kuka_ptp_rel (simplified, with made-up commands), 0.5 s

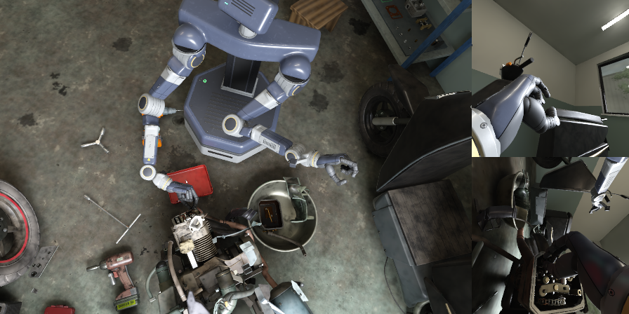R joints 34 45 -68 49 -51 61 17, 603 -52 289, 70 58 -43, -51 82 28, 2, tips 17 39 124, 24 57 126, 5 55 124, -10 43 56, -22 42 51. L joints -40 52 83 113 -35 15 14, 453 483 677, 66 75 4, 41 -31 -86, 12, tips 18 -28 106, 17 -66 108, 6 -43 74, -10 -40 66, -22 -39 60. Torso joints 23. Base. Camera 881 62 1641, -38 1 -92, -24 97 11

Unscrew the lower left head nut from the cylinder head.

R: PTP_REL {A1 -0.45, A2 14.21, A3 -15.17, A4 12.84, A5 -25.43, A6 -5.57, A7 -9.15}
R: GRIP(0.0)
L: GRIP(12.8)
SET_base({forward 0.1, left 0.1, turn_left 0.05})
